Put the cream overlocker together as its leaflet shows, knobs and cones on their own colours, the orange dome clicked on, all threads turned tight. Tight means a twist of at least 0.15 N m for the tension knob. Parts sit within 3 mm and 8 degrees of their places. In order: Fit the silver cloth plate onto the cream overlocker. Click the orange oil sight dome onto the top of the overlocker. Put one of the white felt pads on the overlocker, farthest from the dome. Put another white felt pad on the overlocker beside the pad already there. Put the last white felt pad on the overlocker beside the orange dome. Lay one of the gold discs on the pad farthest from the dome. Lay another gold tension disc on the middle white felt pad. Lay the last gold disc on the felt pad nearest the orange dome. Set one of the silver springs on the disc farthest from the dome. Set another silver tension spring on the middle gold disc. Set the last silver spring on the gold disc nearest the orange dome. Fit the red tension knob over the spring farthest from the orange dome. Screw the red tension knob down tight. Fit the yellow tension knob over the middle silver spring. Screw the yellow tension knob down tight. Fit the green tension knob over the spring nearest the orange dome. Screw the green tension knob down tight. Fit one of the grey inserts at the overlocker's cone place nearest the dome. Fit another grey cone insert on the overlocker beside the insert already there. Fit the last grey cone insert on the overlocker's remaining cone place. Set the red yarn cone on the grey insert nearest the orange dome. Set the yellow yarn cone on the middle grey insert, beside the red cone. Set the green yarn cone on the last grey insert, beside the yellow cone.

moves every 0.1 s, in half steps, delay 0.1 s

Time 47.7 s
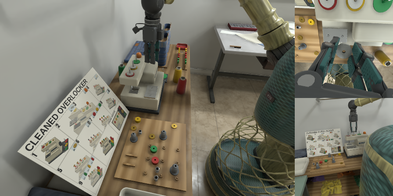C541 R499583423501600500544500590030e593505493

R434500581502502501500e483528517
R440502575e482528512
R450506560e485522507
R467508540e489516505
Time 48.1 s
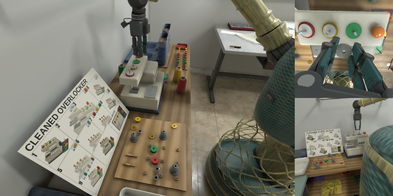C541 R485583440501600500545500589030e589511496

R483508520e495510504
R494508505
R498508499
hold
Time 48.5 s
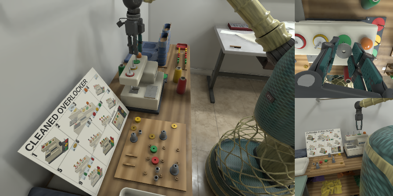C541 R481585444501600500545500589030e588513496

hold
hold
R501504498
R501508498
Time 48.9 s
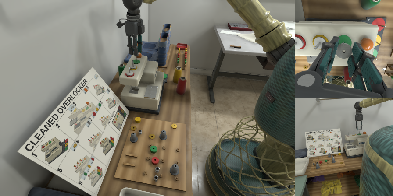C541 R481586444500600500545500589030e588512496

R501510498
R500512500
R500520500
R502528501
